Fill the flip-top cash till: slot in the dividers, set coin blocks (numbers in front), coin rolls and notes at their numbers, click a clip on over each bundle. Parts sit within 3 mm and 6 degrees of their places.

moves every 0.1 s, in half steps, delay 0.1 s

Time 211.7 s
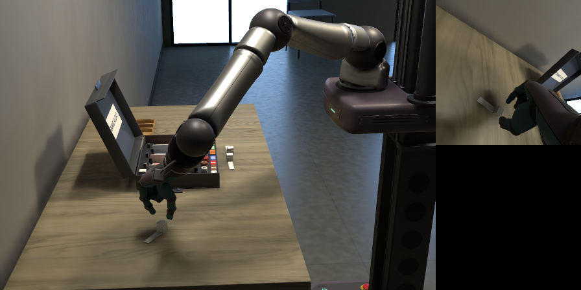C523 R468664531509598515414500550019t515523624i516570625m506544574r490540566l479539560e532572578

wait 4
R502514502
R502528504
R504536503
R502532504498500500500t500505500i500495500
R502524502
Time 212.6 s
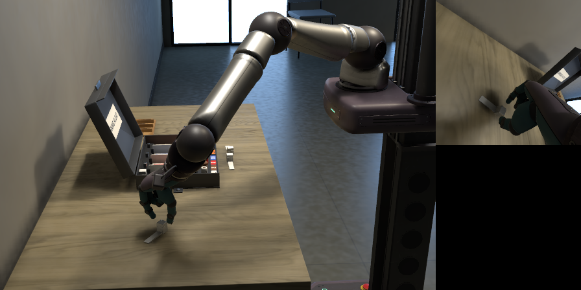C523 R468668531509598515414500550019t515523624i516570625m506544574r490540566l479539560e532574577

R502514502t500505500
Rt500504500i500495500
Rt500504500i500495500
Rt500504500i500495500
Rt499504500i500494500
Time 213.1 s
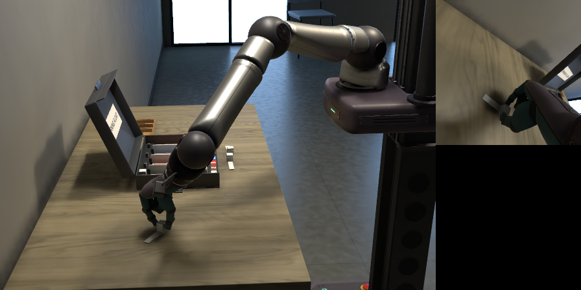C523 R468671531509599515414500550008t515530624i516563626m506544574r490540566l479539560e532576577

Rt500503499i500496499
Rt501509497i502490496m500500497r500500498l500500498
Rt502516495i503485494r500500497l501500497
Rt502517494i503484494m500500497
Rt502518494m500500497r500500497l501501497
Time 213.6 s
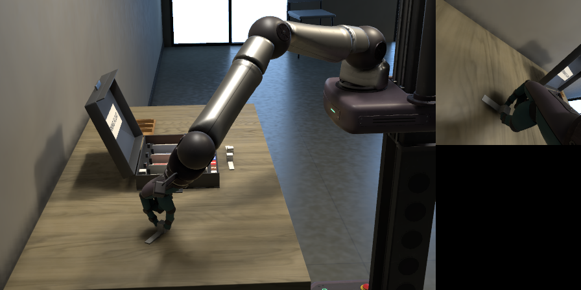C523 R468671531509599515414500550005t515531624i516559625m506544572r490540564l479539558e532576577

Rm500500497r500500497
Rt502516495i502484494m500500497l500500498
Rm500500497r500500497l500500498
R502498504
Rm500500497r500501497l500501498
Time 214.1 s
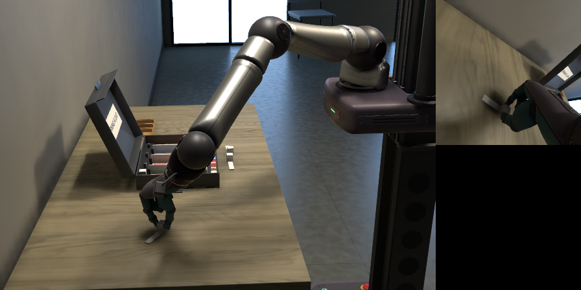C523 R468671531509599515414500550005t515532624i516560625m507544568r490540560l479540554e532576577

hold
Rm500500497l500501498
Rm500500497r500501499
hold
hold
R501468506500498500500m500501500r499501499l500501499
